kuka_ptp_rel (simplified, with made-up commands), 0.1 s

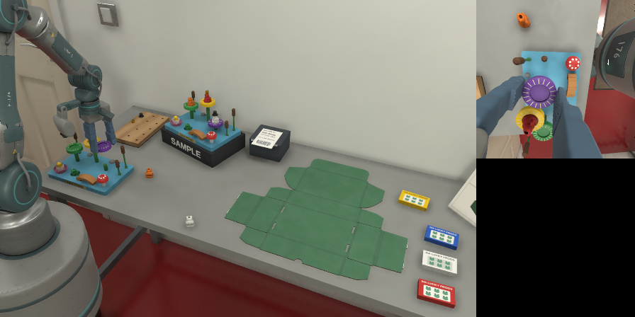R joints -11 14 129 3 42 -67, 397 82 120, -9 1 -100, -97 23 9, 53. Torso joints 134. Base. Camera -438 -874 901, 73 37 -57, 45 -89 -1

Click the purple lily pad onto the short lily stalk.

PTP_REL {A1 -0.07, A2 1.73, A3 0.41, A4 0.21, A5 -2.13, A6 0.17}
GRIP(43.4)
